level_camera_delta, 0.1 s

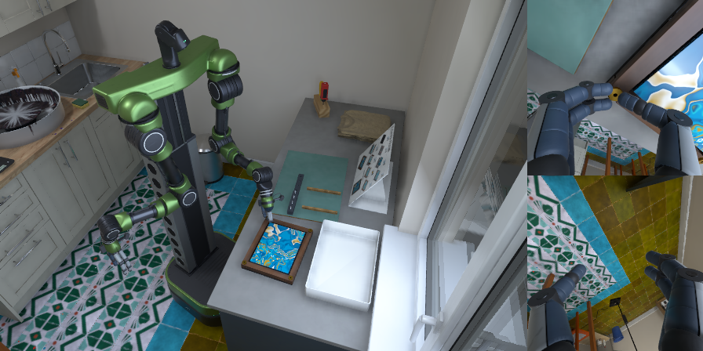R -664 1366 947, 17 94 -30, 75 -32 -58, 84, tips 0 -51 146, 12 50 147, -12 50 147. L -29 1405 1238, -1 100 0, 26 0 -97, 6, tips 0 12 129, 12 -12 131, -12 -11 132. Base. Camera 1443, -2 67 74, 100 3 0

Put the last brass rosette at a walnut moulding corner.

R500500500500500500501t500500500i500500500m500500500 L500501500500500500494t500497498i500502499m500502499 B500500500
